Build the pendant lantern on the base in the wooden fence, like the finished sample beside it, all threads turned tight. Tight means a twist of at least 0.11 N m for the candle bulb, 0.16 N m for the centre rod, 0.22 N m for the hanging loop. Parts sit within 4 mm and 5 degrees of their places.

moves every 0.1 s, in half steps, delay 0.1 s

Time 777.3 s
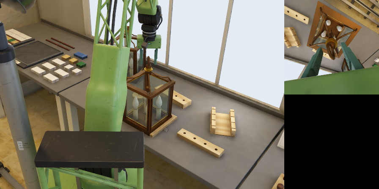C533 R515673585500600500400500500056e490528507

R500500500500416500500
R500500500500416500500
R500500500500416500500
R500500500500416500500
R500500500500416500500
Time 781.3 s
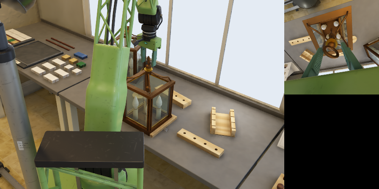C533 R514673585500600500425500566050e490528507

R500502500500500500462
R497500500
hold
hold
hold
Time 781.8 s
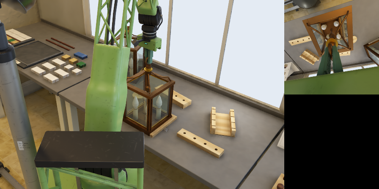C533 R515674585500600500425500566008e491528507

R499496501500512500500
R499496501500542500500
R499496501500566500500
R499496501500576500500
R499496501500578500500
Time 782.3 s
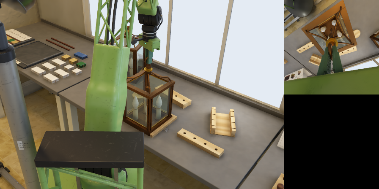C533 R515674585500600500449500586008e491528507

R499498501500580500500
R499498501500580500500
R499498501500580500500
R499498501500580500500
R499498501500580500500
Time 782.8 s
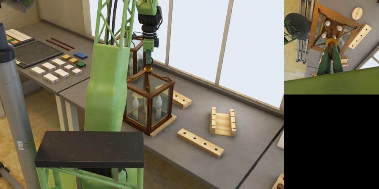C533 R515674585500600500517500599008e490528507

R499498501500580500500
R499498501500580500500
R499498501500580500500
R499498501500582500500
R499498501500582500500
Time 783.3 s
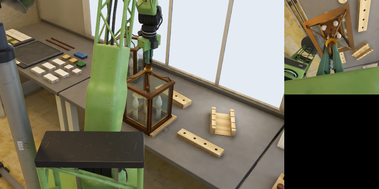C533 R515674585500600500576500565009e490528508

R499498501500582500500
R497498500500570500500
R497498500500542500500
hold
hold
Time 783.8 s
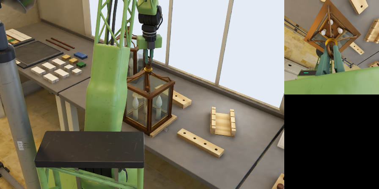C533 R515674585500600500598500520012e491528508

R499498501501520499500
R499498501501530499500
R497500500500536500500
R497500500500536500500
R497500500500532500500
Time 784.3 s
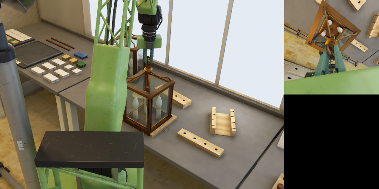C533 R515674585500600500600500506016e490528507

R499500499500524500500
R499500499500520500500
R500500500500498500500
hold
hold
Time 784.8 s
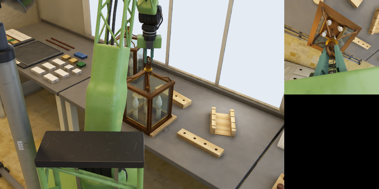C533 R514673585499600499600501503017e491528508

hold
hold
R501500499501508499529
hold
hold
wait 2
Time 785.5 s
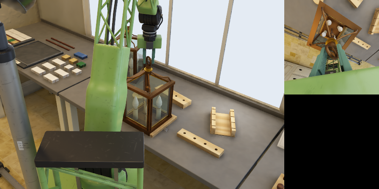C533 R515673585499600499600501501037e491528508

hold
hold
hold
R500478500
R499452499500500500540
R497430494500500500540
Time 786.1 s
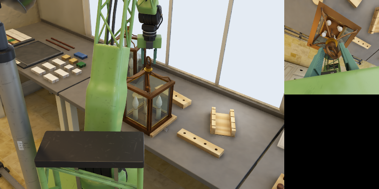C533 R515672585500600499600500500046e490528506

R495422486500500500540
R484428454500500500540
R473442417500500500535
R467460396
R468476395
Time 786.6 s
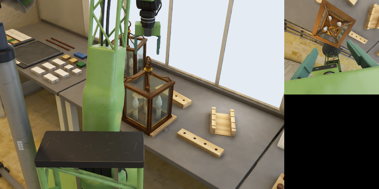C533 R511654575500600500600500500097e484521487

R473486415
R481492443
R492498474
hold
R500500500
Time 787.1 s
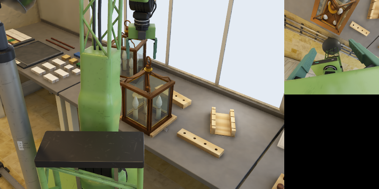C533 R505650556500600500600500500104e478517468

hold
hold
hold
hold
hold
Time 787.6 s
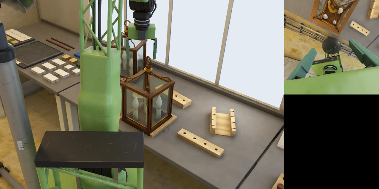C533 R505650556500600500600500500104e478517468

hold
hold
hold
hold
hold
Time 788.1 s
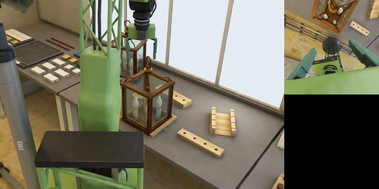C533 R505650556500600500600500500104e478517468

done
